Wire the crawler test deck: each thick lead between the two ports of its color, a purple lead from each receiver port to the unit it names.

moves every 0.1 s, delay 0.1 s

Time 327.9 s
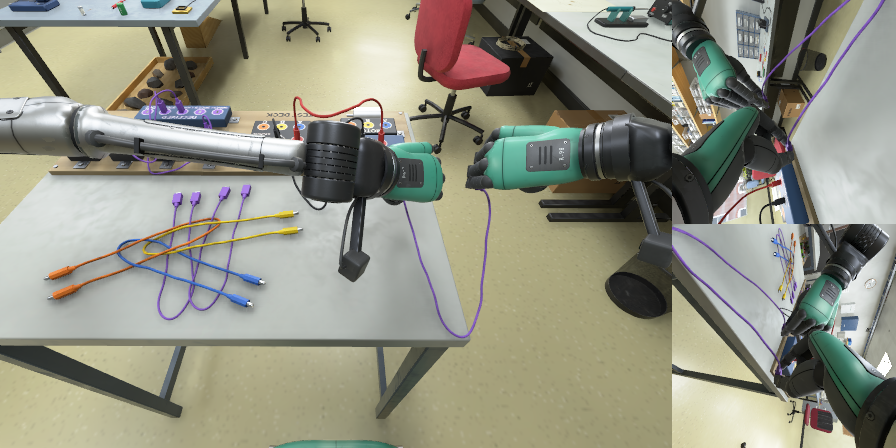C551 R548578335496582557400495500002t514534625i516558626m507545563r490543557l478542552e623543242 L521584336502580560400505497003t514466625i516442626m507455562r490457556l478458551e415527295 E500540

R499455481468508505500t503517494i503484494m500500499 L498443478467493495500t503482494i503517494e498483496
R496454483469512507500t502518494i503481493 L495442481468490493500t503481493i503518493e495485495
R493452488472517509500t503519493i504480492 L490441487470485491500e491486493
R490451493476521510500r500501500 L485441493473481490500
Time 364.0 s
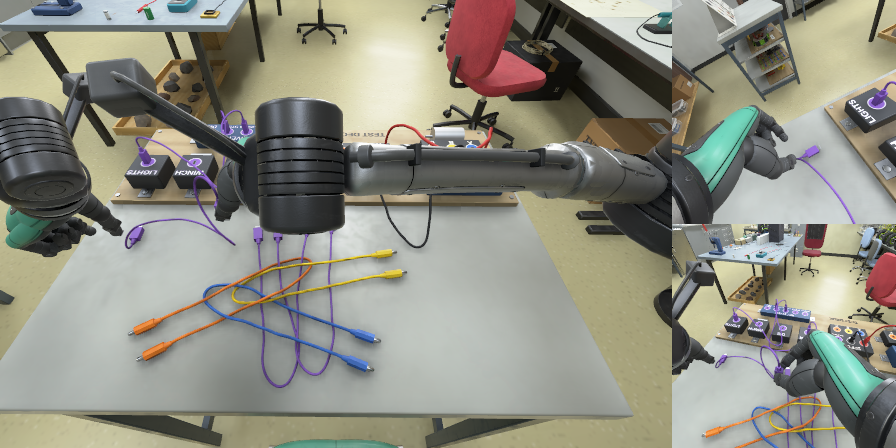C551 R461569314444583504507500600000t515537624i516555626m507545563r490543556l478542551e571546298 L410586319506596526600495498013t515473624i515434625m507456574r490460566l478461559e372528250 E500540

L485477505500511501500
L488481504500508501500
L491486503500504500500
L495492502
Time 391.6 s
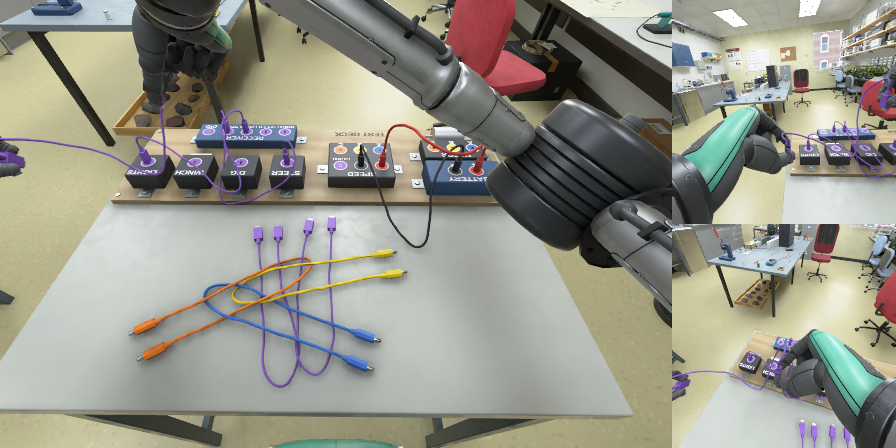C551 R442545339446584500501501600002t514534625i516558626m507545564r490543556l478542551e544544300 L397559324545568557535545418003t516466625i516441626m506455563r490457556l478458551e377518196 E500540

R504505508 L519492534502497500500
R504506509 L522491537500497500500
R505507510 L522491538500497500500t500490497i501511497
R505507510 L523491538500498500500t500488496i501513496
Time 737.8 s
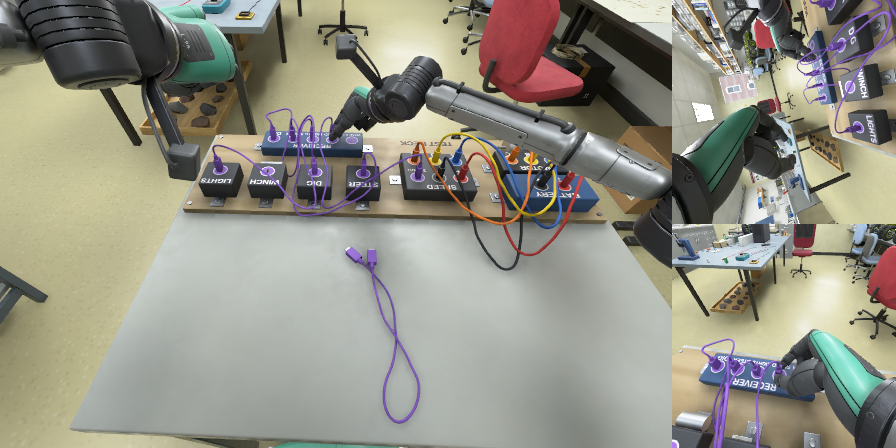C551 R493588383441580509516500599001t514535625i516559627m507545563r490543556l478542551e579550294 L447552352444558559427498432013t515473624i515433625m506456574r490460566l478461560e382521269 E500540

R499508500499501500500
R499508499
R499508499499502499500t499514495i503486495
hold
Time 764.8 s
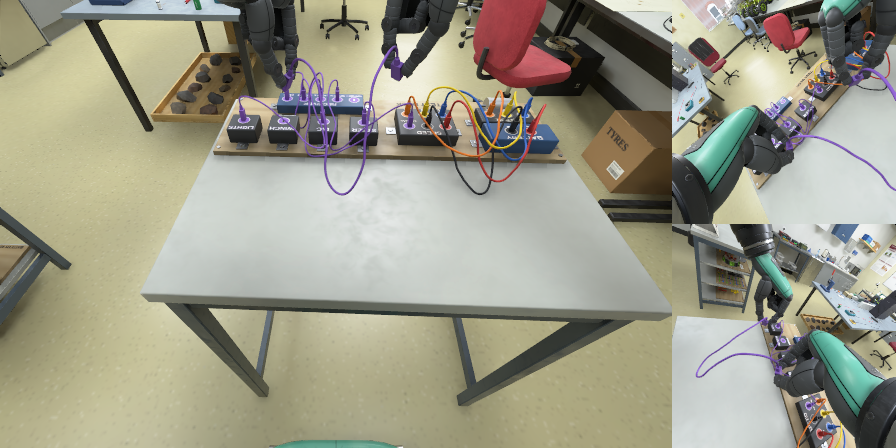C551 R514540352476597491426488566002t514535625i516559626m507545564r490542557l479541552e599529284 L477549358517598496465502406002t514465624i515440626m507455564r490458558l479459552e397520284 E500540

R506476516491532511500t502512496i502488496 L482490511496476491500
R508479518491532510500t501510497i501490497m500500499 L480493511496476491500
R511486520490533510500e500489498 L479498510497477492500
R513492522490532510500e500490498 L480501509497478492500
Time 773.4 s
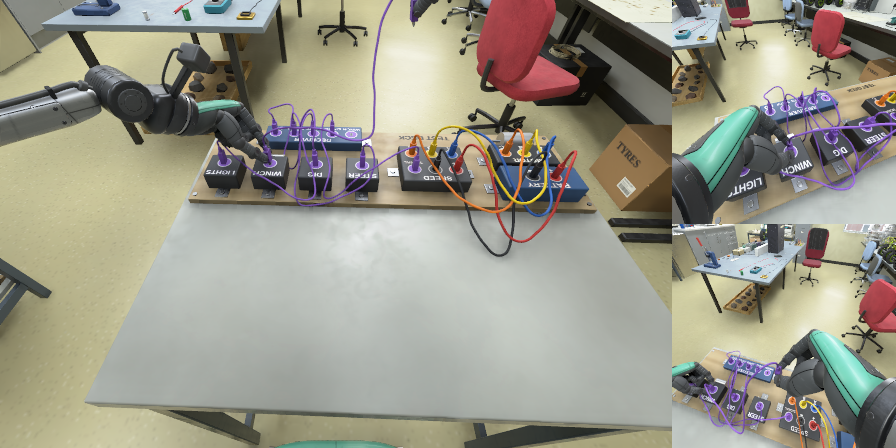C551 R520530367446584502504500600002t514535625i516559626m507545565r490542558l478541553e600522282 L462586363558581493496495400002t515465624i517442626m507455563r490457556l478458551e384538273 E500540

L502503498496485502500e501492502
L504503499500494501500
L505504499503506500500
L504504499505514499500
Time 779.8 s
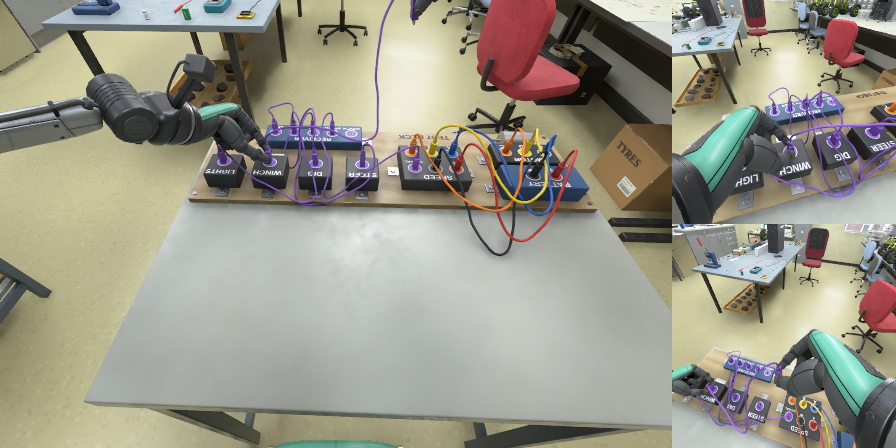C551 R520530367446584502504500600002t514535625i516559626m507545565r490542558l478541553e600522282 L462586363558581505506502400002t517466624i517442626m507455563r490457556l478459551e382534271 E500540

L501501501500502500500t498505500i498494500m500501505r500502507l500501504
L501499501500502501500i498495500m500500502
L502495500500502509500m500500502r499500503l500500502
L504492500499501517500i499500500m500500502
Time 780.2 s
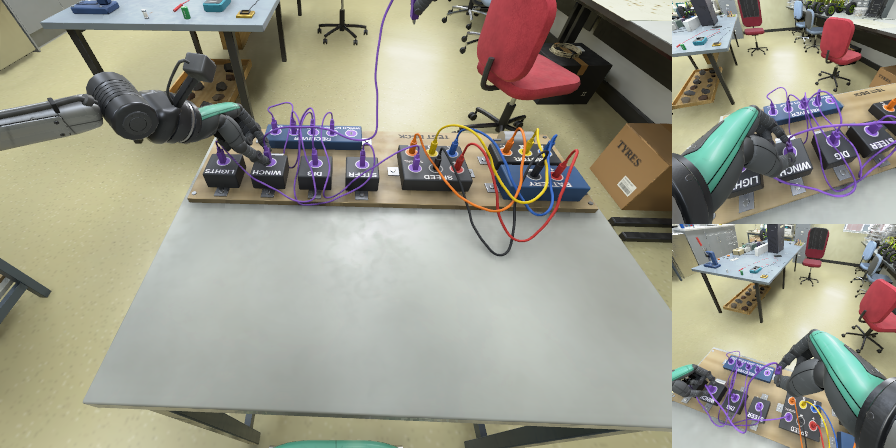C551 R520530367446584502504500600002t514535625i516559626m507545565r490542558l478541553e600522282 L463586362558582503503501400009t515470624i515437625m506457570r490460564l478461556e383534271 E500540

L506490500499500522500t500499500m500500502r500500501l500500502e515480516
L506491500499500523500m500500502l500500502
L506491500500500523500m500500502
L506493500499500523500
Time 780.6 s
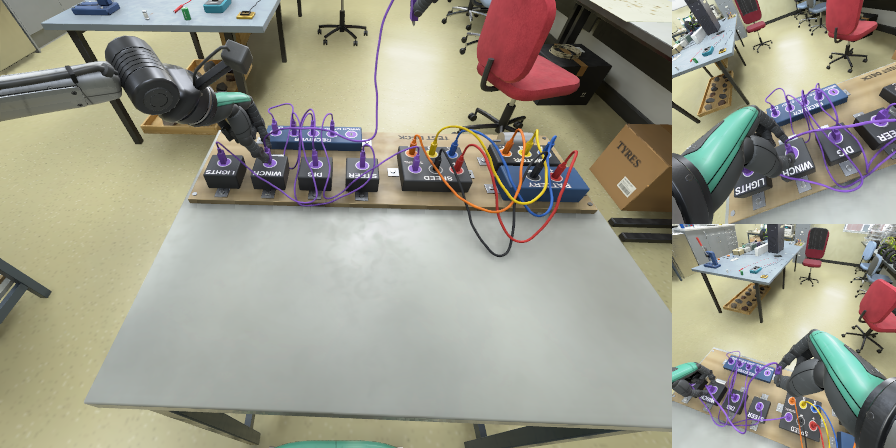C551 R520530367446584502504500600002t514535625i516559626m507545565r490542558l478541553e600522282 L464584363534594501502500400009t515470624i515436625m506457573r490460566l478461559e388528277 E500540

L507493500499500523500
L507493500499501521500
L504495499500500514500
L501497500500500506500
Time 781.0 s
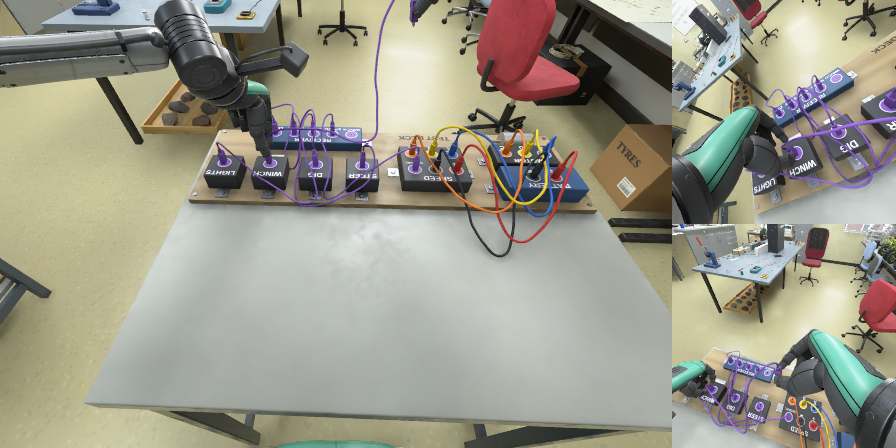C551 R520530367446584502504500600002t514535625i516559626m507545565r490542558l478541553e600522282 L465582363504600499501499400008t515470624i515436625m507457574r490460566l478461559e397523284 E500540

L500500499
hold
hold
hold
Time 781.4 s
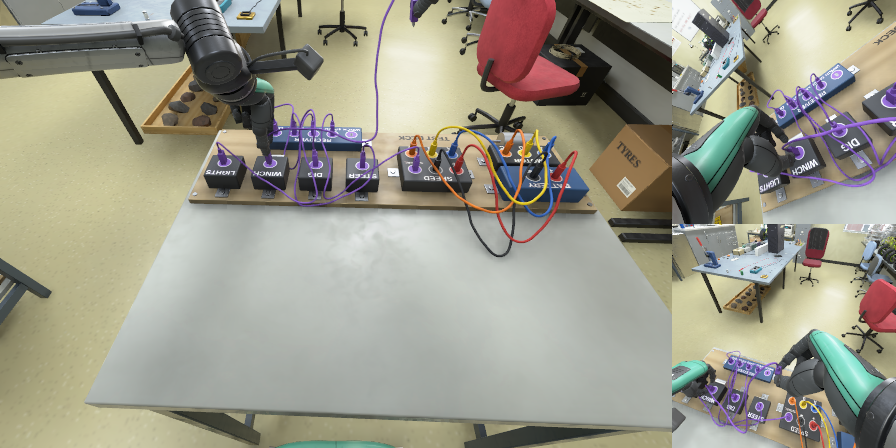C551 R520530367446584502504500600002t514535625i516559626m507545565r490542558l478541553e600522282 L465581363499600499501499400008t515470624i515436625m507457574r490460566l478461559e399522286 E500540

L499500499t500498500i500503500
L497500498t500496500i500505500
Lt500496500i501505500
L499500499t500496500i501505500
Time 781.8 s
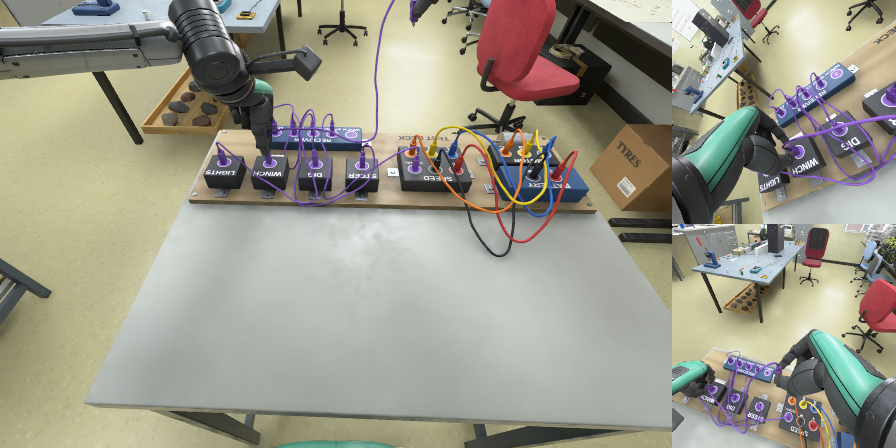C551 R520530367446584502504500600002t514535625i516559626m507545565r490542558l478541553e600522282 L464581362499600499501499400004t515467624i515440626m507457574r490460566l478461559e398522285 E500540

L500502500i500502500
L500504500t501495498i501506498
L500506500t500499500i500501500
L500505500t500497499i500505499
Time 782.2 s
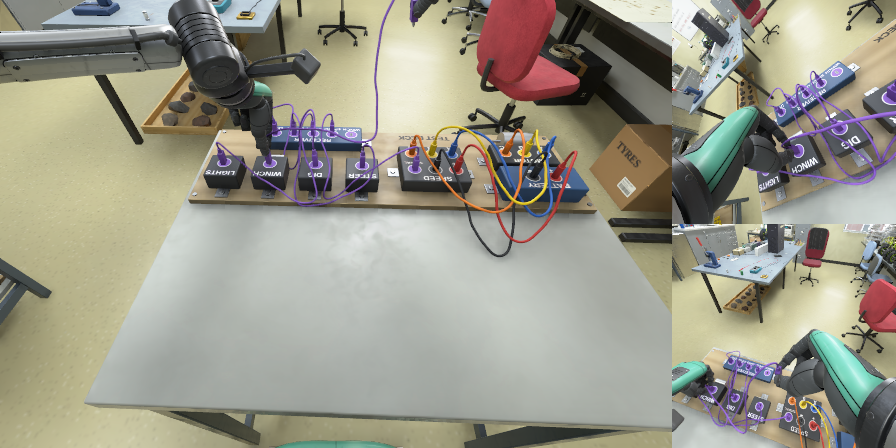C551 R520530367446584502504500600002t514535625i516559626m507545565r490542558l478541553e600522282 L464582362499600499501499400000t515463624i516444625m506457574r490460566l478461559e398522285 E500540

L500504499t501490497i502511496m500500497r500499498l501500498
Lt502482493i503517492r500500497
Lt502483494m500500497l501500497
Li503515493m500500497r500500497
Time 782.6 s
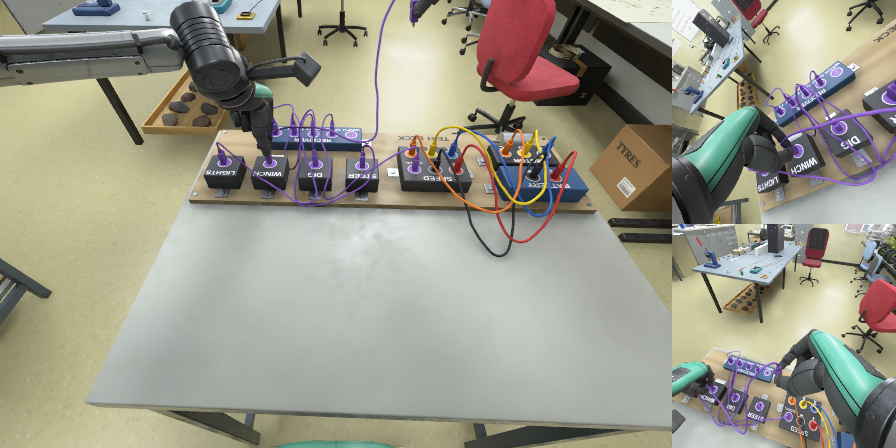C551 R520530367446584502504500600002t514535625i516559626m507545565r490542558l478541553e600522282 L464583363499600500501500400000t516461623i516446624m507457571r490460564l479461558e398523285 E500540

Lt501484494i503517493m500500497r500500497l500500498
Lm500500497r500500497l500500498
Lm500500497r500500497l500500498
hold
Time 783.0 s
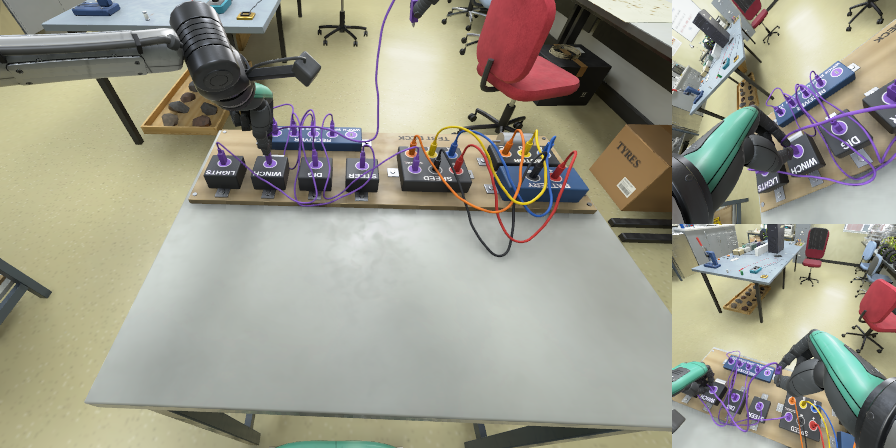C551 R520530367446584502504500600002t514535625i516559626m507545565r490542558l478541553e600522282 L464582363499600500501500400000t516461623i516446625m507456568r490460560l479460555e398523285 E500540

L499504499m500500497r500499497l500499498
hold
L499504498
Li503518492m500499498r499499499l500499498
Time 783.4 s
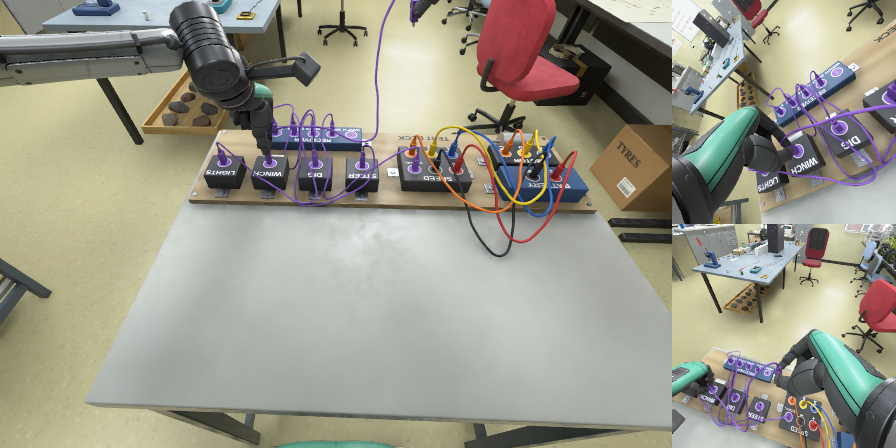C551 R520530367446584502504500600002t514535625i516559626m507545565r490542558l478541553e600522282 L464582363499600500501500400000t516461623i516446625m507456565r491459558l479460553e398523285 E500540

hold
L500505498
L500507498t501484494r500499499
hold
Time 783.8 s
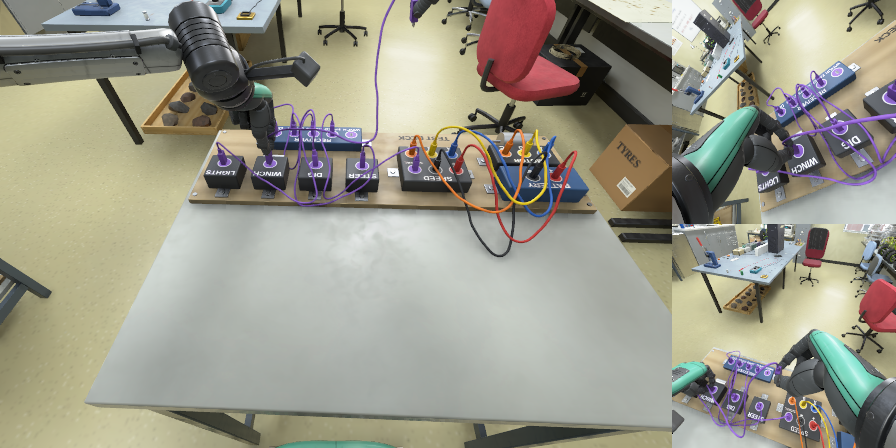C551 R520530367446584502504500600002t514535625i516559626m507545565r490542558l478541553e600522282 L464582362499600500501500400000t517460623i522447625m507455563r490458557l478459551e398523285 E500540

hold
hold
hold
L499507499498496500500e503498502
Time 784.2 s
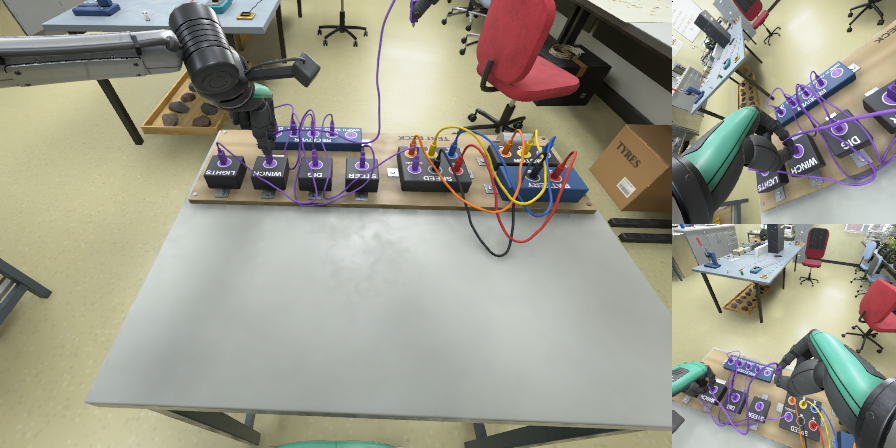C551 R520530368446584502504500600002t514535625i516559626m507545565r490542558l478541553e600522282 L464582363500600501501501400000t517460623i522447625m507455563r490458556l478459551e398523285 E500540

L498507498499493500500
L498507498499490501500
L498507498499490501500
L498508499498493501500
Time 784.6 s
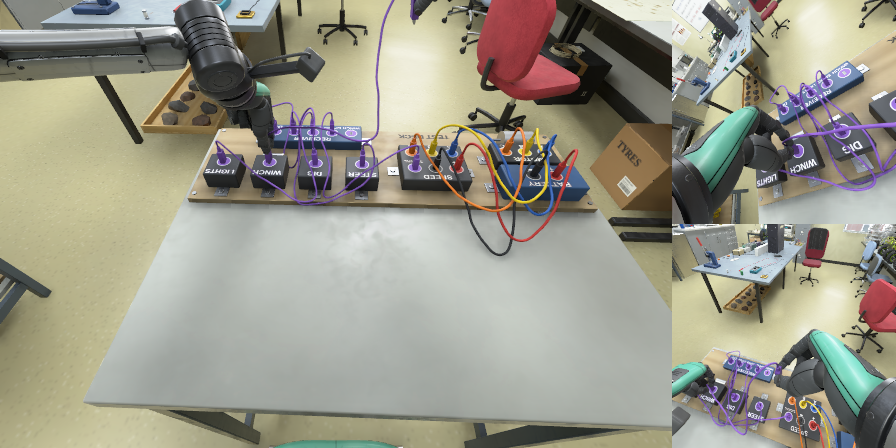C551 R520530367446584502504500600002t514535625i516559626m507545565r490542558l478541553e600522282 L464582362500600501511501401000t517460623i522447625m507455563r490458556l478459551e399521286 E500540

L498508498498496501500
L498508498
hold
hold
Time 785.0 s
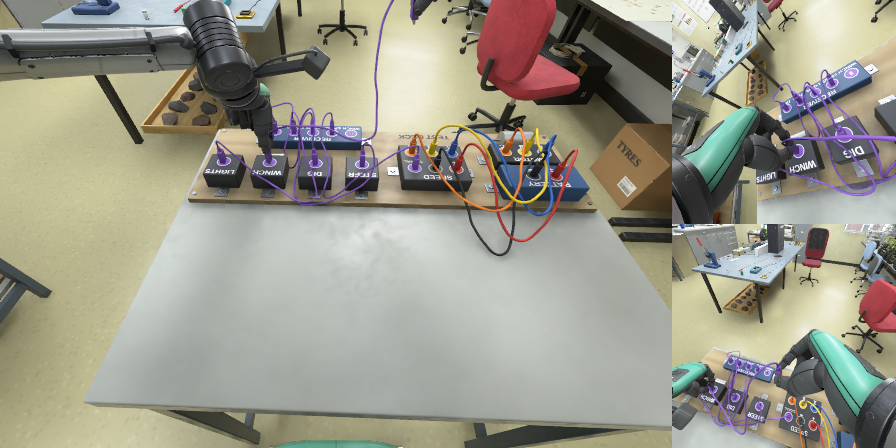C551 R520530367446584502504500600002t514535625i516559626m507545565r490542558l478541553e600522282 L464582362499600500516501401000t516460623i522447625m507455563r490458556l478459551e400521287 E500540

hold
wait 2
L498509497
L498511497
L498513497
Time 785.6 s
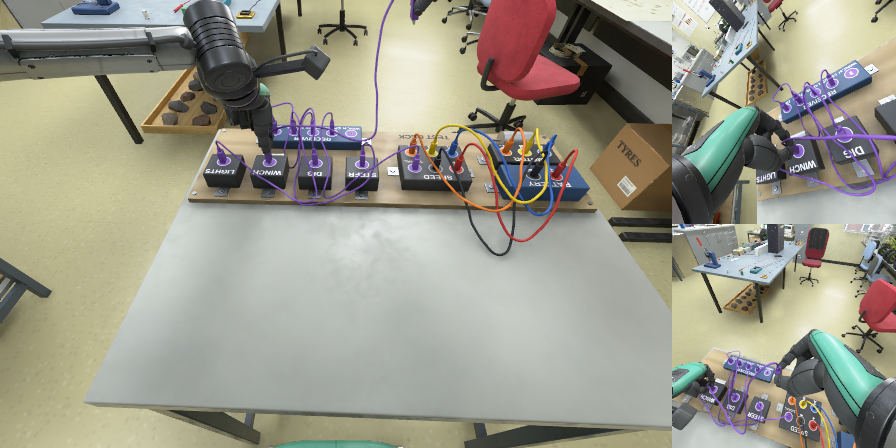C551 R520530367446584502504500600002t514535625i516559626m507545565r490542558l478541553e599522282 L464582362499600501516501401000t516460623i522447625m507455563r490458556l478459551e400521287 E500540

L498514496
L498515496
L497517495
hold
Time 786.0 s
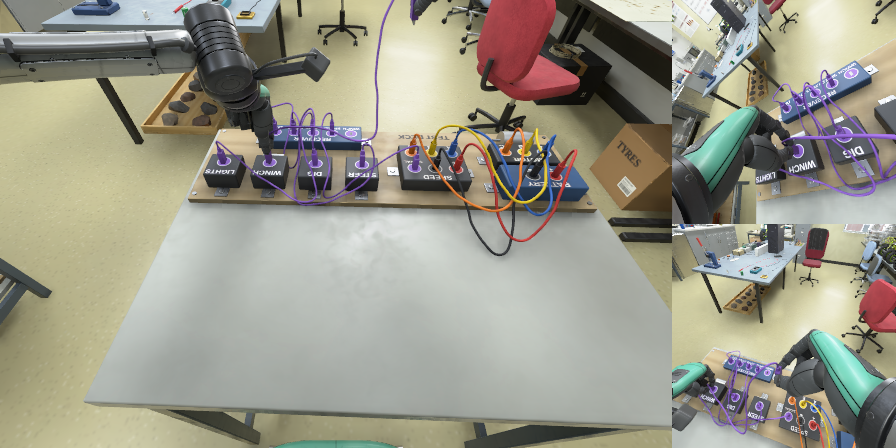C551 R520530367446584502504500600002t514535625i516559626m507545565r490542558l478541553e599522282 L464582363499600502516502401000t516460623i522447625m507455563r490458556l478459551e400521287 E500540

hold
hold
L499509498r500499500
L500505499t500490496i497513494m500500502r500500501l500500501
L500502500t500502499i496502498m500500506r500501504l500501503
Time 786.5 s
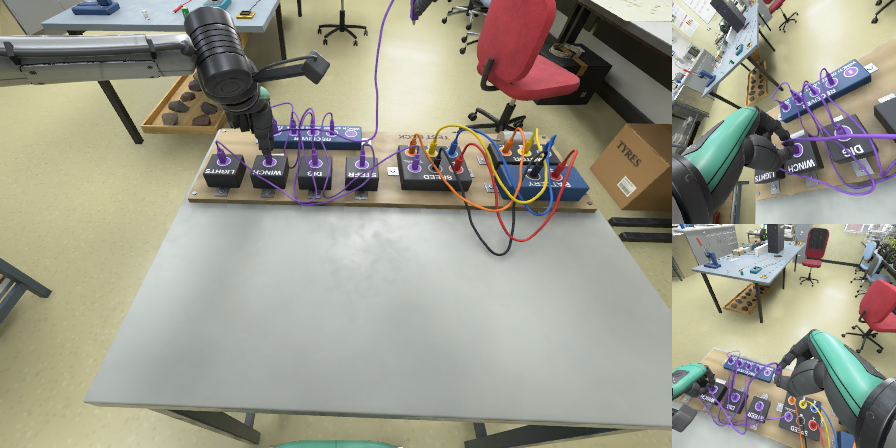C551 R520530367446584502504500600002t514535625i516559626m507545565r490542558l478541553e600522282 L464583362499600501516501401000t516460623i522447625m507455563r490457556l478459551e400522287 E500540

L499500500t499511501i495490500r500502508l501502507
L498498499t500512501i497487501m500501508r500501505l501502505
L498496499t500511501i497485501
L497491499t500505500i497493500m500501504r500500502l500500502
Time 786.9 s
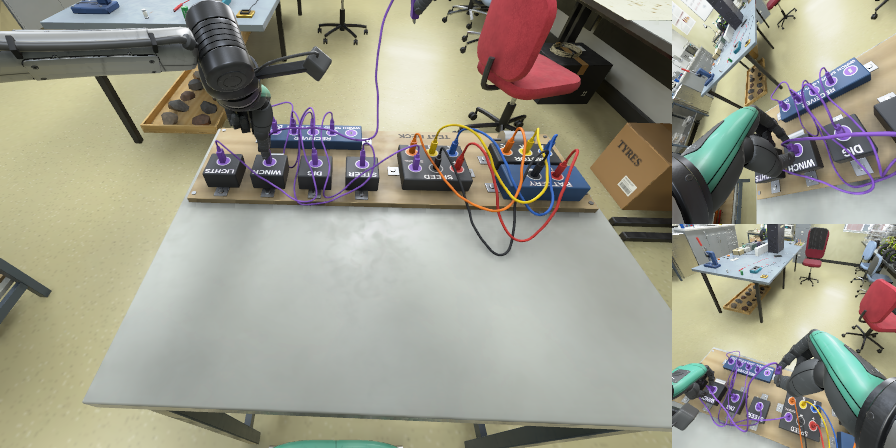C551 R520530367446584502504500600002t514535625i516559626m507545565r490542558l478541553e600522282 L464582362499600499516499401009t515470624i517436625m507456571r490459563l479461557e401521287 E500540

L495487499t500501500i498499500r500501503e497491496
L491479499r500500502
R500501500 L488472498i500502500r500500502l500500501
R497506501 L484464497500502499500
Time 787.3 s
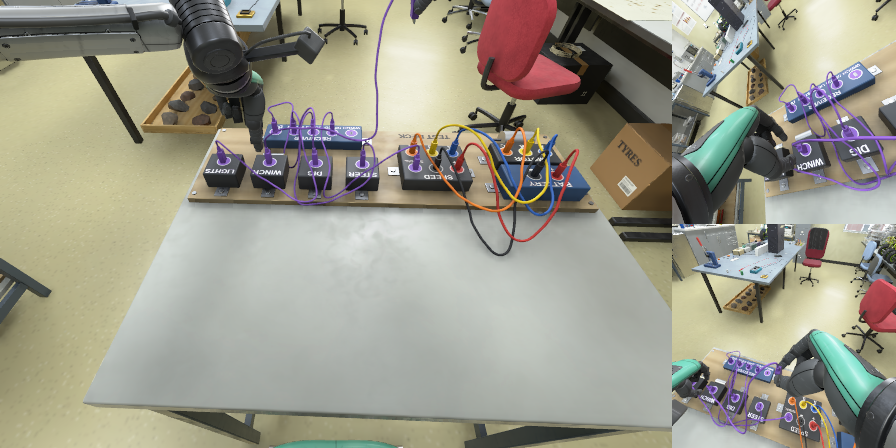C551 R520530367446584502504500600002t514535625i516559626m507545565r490542558l478541553e600522282 L462576361499600499516499401013t515473624i515433626m507457574r490460565l479461559e399519285 E500540

R493513502 L482461497500505498500
R489523504500500501500 L482466496499511497500
R487531505 L484474494498515497500
R484540508500501502500 L485479492499518496500
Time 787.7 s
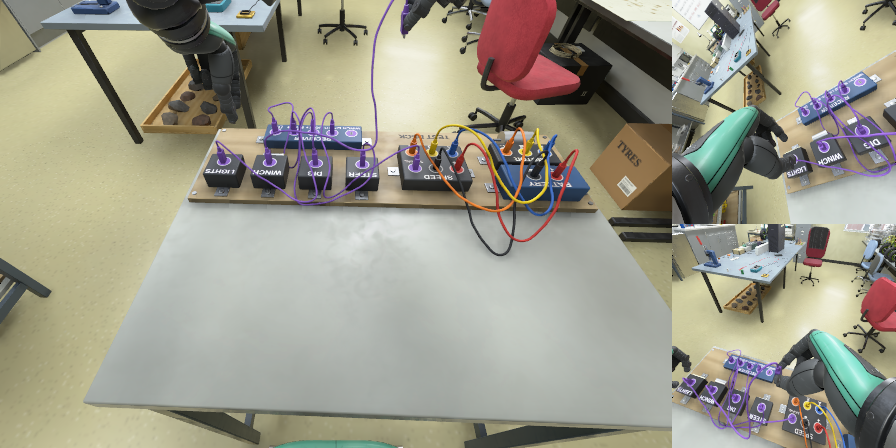C551 R517536368445584502504500600002t514535625i516559626m507545565r490542558l478541553e599524283 L455562360502600499506499400013t515473624i515433625m507457574r490460566l478461559e393516280 E500540

R481545510500502503500e495516506 L485481489499518496500e481502480
R479549514500502504500e491517509 L485484486499517496500e482502480
R480549520500501505500t500511497e487518511 L485485485499515496500
R483546529500501505500t500512496i502488496m500500499r500500499l500500499 L487489487499510497500
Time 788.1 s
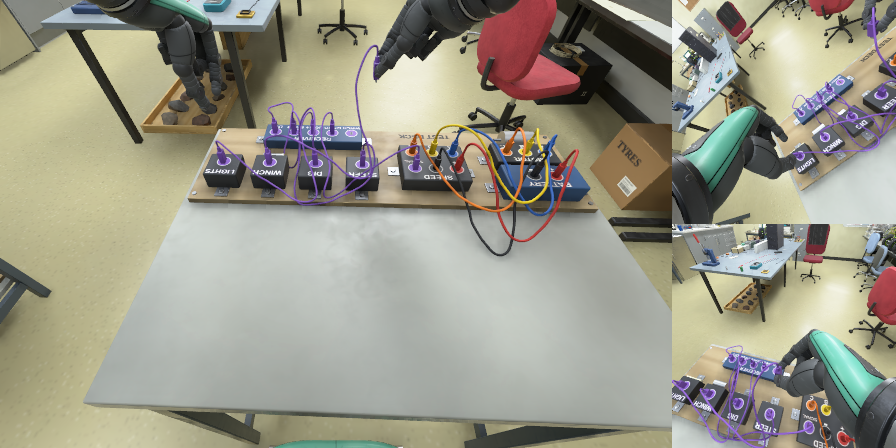C551 R510554373442582503506501600002t514535625i516559626m507545565r490542558l478541553e597530286 L449555355506600497483498402013t515473624i515433625m507457574r490460566l478461559e385517272 E500540

R486542536500502504500t501514496i502487496 L491493490499505499500
R489541535501502503500t502515495i502485495m500500498r500501498 L496498494
R493541530501501502500t503516495i502484495l500501499
R498537521t504517494i503482494
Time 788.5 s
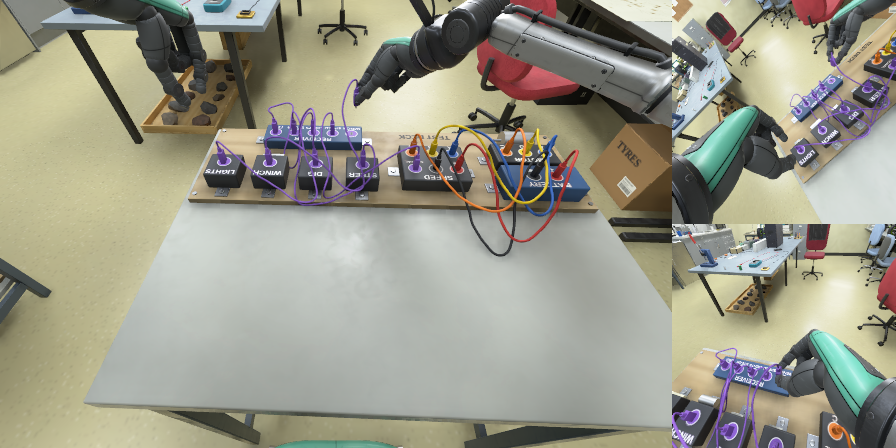C551 R504571386438578503507501600001t512535625i516559626m507545564r490543557l478541552e588538292 L446553352508600496476498403013t515473624i515433625m507457574r490460566l478461559e382518267 E500540

R500531514
R501523507
R501516503t503513496i502487495
R501507501t503509498i501491497
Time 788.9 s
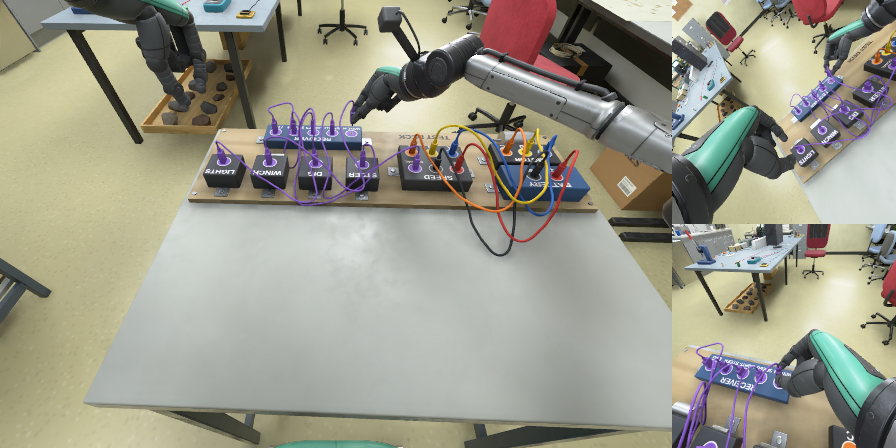C551 R503583391437578504507501600001t512536624i516559627m507545563r490543556l478542551e582544294 L446552352508600496476497403013t515473624i515433625m507457574r490460566l478461559e382518267 E500540

R500502501500501500500m499500501r500500501l501499501
R500499500
Rt502510497r500499501
hold
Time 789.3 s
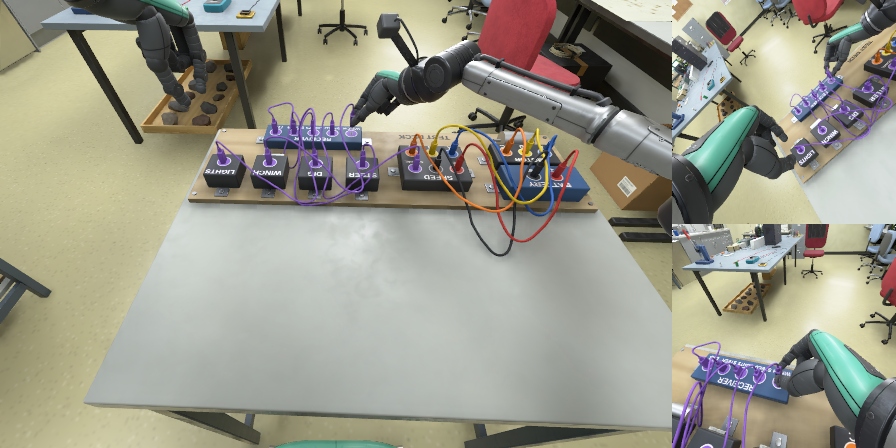C551 R503584391438578504508501600002t513535625i516559626m506545564r490543557l478541552e581545294 L446552352508600495476497403013t515473624i515433625m507457574r490460566l478461559e382518267 E500540

R500500499499503500500e501495500
R499502496497508500500e502493500
R498503495497509499500
R499504497498505499500
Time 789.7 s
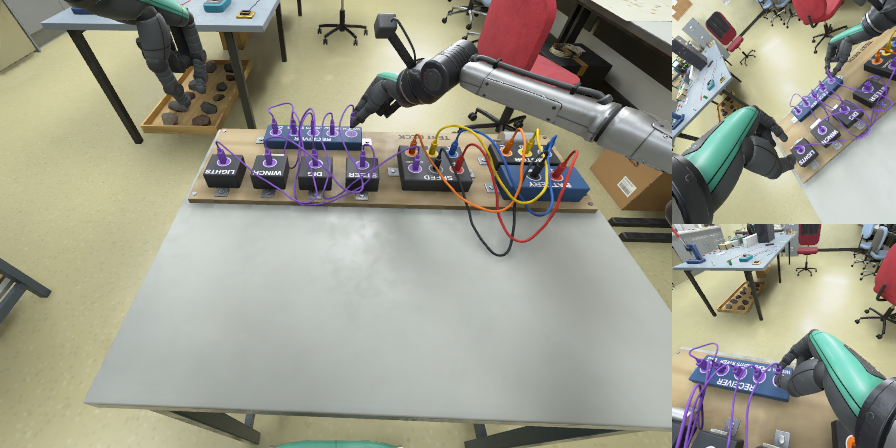C551 R503585391438578506513503599002t513535625i516559626m506545564r490542557l478541552e582544294 L446553352508600495476497403013t515473624i515433625m507457574r490460566l478461559e382518267 E500540

R500503499
hold
hold
R500500500
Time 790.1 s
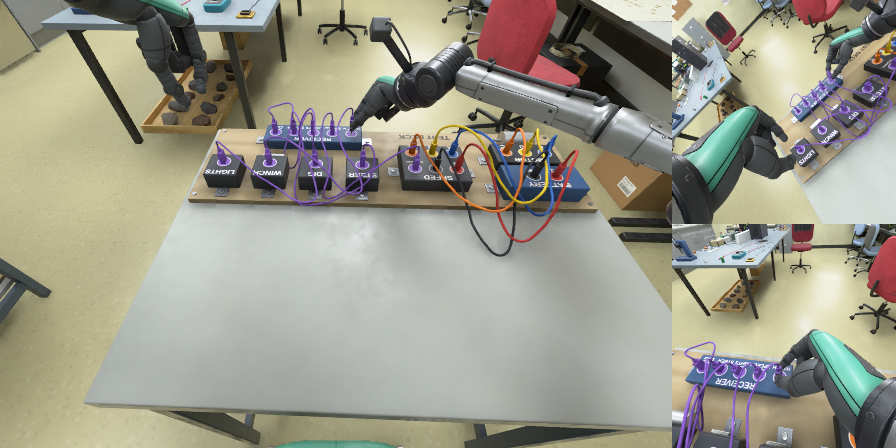C551 R503586390439579507517504598002t513535625i516559626m506545564r490542557l478541552e582544294 L446553352508600495476497403013t515473624i515433625m507457574r490460566l478461559e382518267 E500540

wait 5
R500500500
R500501500
R500502500
R500502500
R500503499
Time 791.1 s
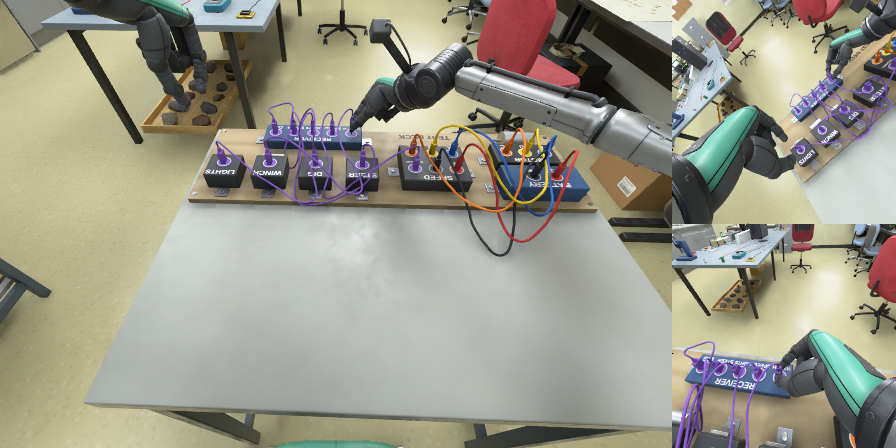C551 R503587390439579507517504598002t513535625i516559626m506545564r490542557l478541552e582544294 L446553352508600495476497403013t515473624i515433625m507457574r490460566l478461559e382518267 E500540

R500504499
Rt503511497i501490497m500500501l500500501
R500503500t503512496i502488496
Rt503514496i502487496m500500499r499501499l500500499
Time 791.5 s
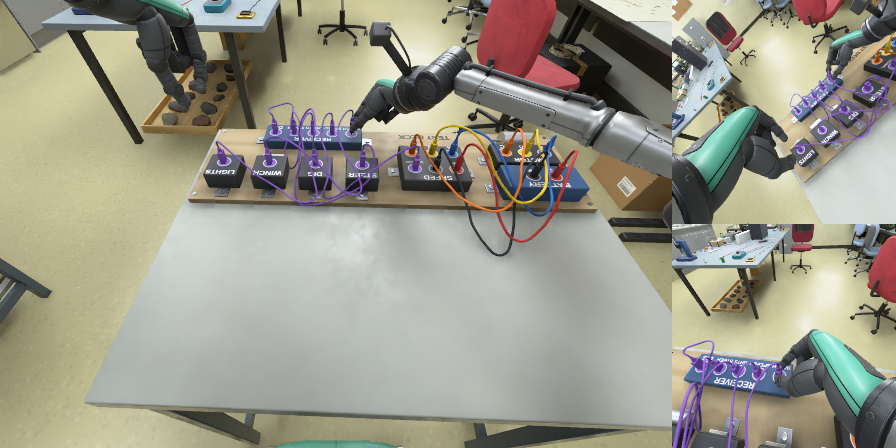C551 R503587390439579508517504598002t513535625i516559626m506545564r490542557l478541552e582544294 L446553352508600496476498403013t515473624i515433625m507457574r490460566l478461559e382518267 E500540

Rt502515495i502486495l500501499
Rt502516495i503484495
Rt502517494i503483494
Rm500500499r500500499
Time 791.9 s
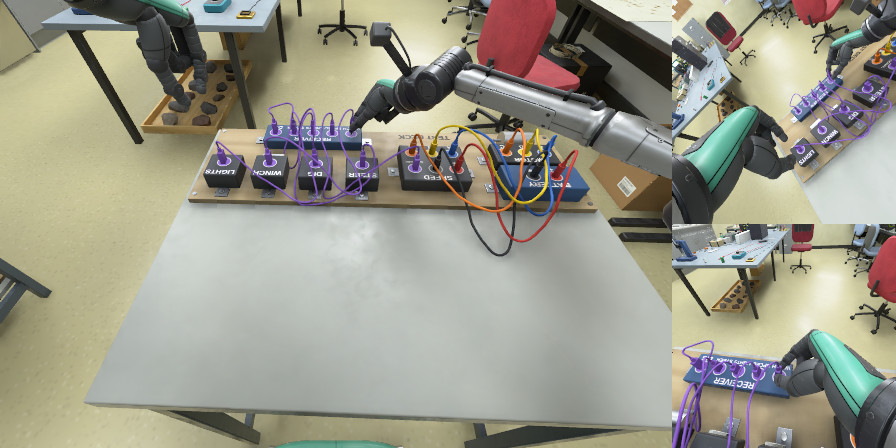C551 R503587390439579508517504598001t514535625i516559626m506545564r490543557l478542552e582544294 L446553352508600496476497403013t515473624i515433625m507457574r490460566l478461559e382518267 E500540

hold
R499501500l500500499
R499499500t502516495i502484495
R499497500t502515495
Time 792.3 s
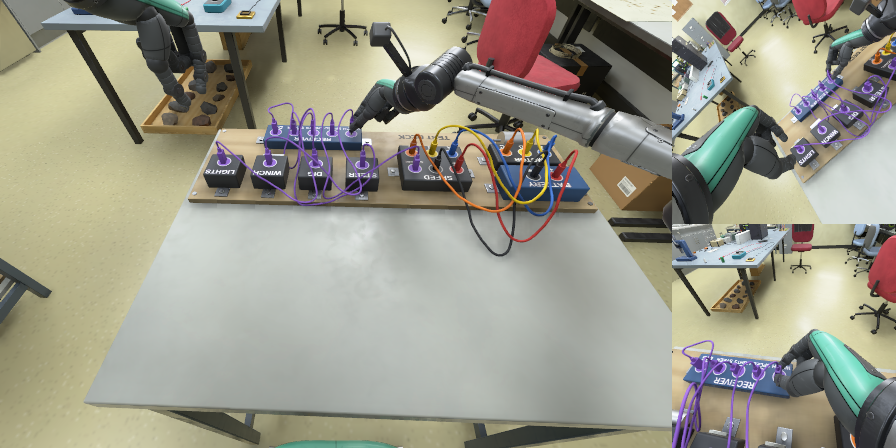C551 R503587390439579508517504598001t514536625i517559627m506545563r490543556l478542551e582544294 L446553352508600496476497403013t515473624i515433625m507457574r490460566l478461559e382518267 E500540

R500497499501501501500t501513496i501486496l501500500
R500498499502501501500t502509498i501490497
R501500499t502508498i501491497m500500501r500500501l501499501
R500502499t502508498m500500502r500500502l501499502
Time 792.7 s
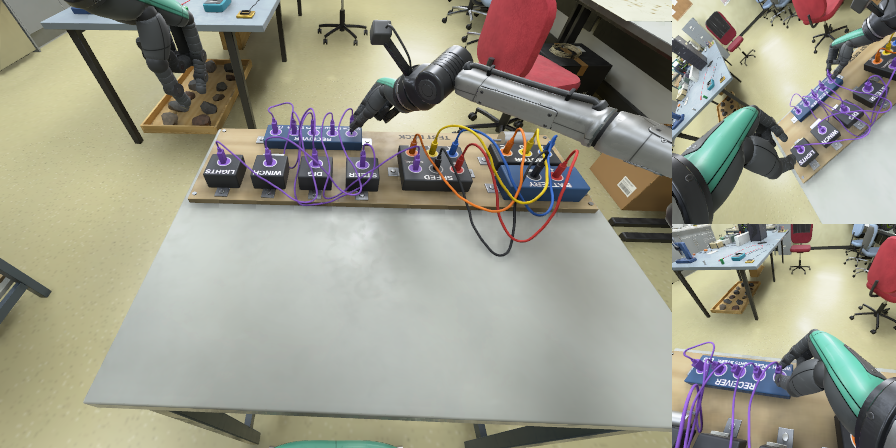C551 R503587390438578509518503598001t513536625i516559627m506545563r490543556l478542551e582544294 L446553352508600495476497403013t515473624i515433625m507457574r490460566l478461559e382518267 E500540

R500504500m500499503r500499502
R499506500r500499502
R500507500
R499507499500502500500t501510497i501490497
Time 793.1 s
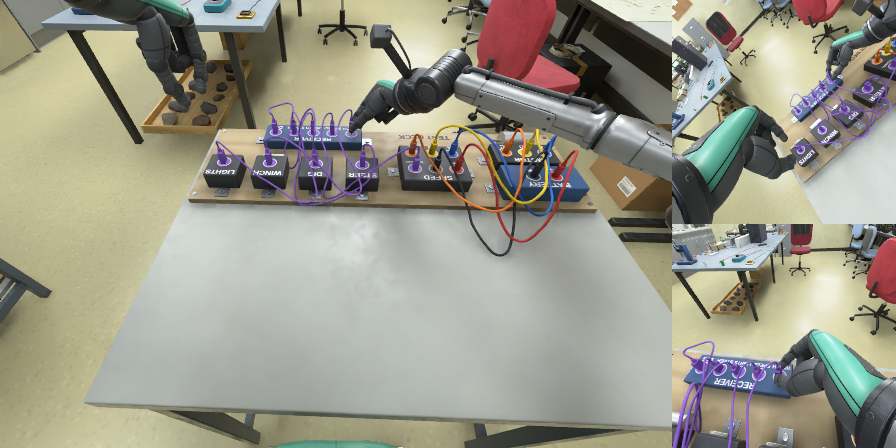C551 R503587390438578509518502598001t514535625i516559627m506544565r490542558l478541553e582545294 L446552352508600496476498403013t515473624i515433625m507457574r490460566l478461559e382518267 E500540

R498507498502508499500t501512496i501489496r500501499
R497507497504507499500t500513496i501488496m500501499l500500499
R498507499503497499500t500513496i502486496m500501498r500501498e501499500
R500507501499488499500t500514495i502485495l500501499
